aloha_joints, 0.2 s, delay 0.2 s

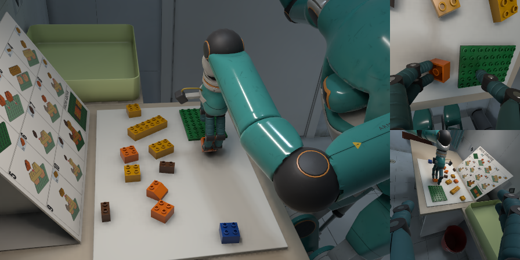R joints -5 60 87 121 -43 88 -145, 291 -392 302, 56 73 -38, 81 -40 42, 126, tips 0 -75 146, 12 74 147, -12 74 147. L joints 100 35 -57 106 -98 91 -5, 437 -58 51, -2 -25 -97, -7 -96 25, 67, tips 0 42 145, 12 -42 147, -12 -42 147. Torso joints 356. Base. Camera 695 657 586, -25 -78 -58, -96 26 6
[1.752, 0.619, -0.986, 1.851, -1.711, 1.586, -0.095, 0.53, 0.000, 0.042, 0.145, 0.012, -0.042, 0.147, -0.012, -0.042, 0.147, -0.082, 1.050, 1.519, 2.105, -0.754, 1.541, -2.524, 1.00, 0.000, -0.075, 0.146, 0.012, 0.074, 0.147, -0.012, 0.074, 0.147, 0.356, 0.000, 0.000, 0.000]

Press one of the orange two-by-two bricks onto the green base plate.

[1.725, 0.638, -0.991, 1.867, -1.724, 1.568, -0.108, 0.52, 0.000, 0.041, 0.145, 0.012, -0.041, 0.147, -0.012, -0.040, 0.146, -0.081, 1.050, 1.519, 2.103, -0.754, 1.542, -2.524, 1.00, 0.000, -0.075, 0.146, 0.012, 0.074, 0.147, -0.012, 0.074, 0.147, 0.356, 0.000, 0.000, 0.000]
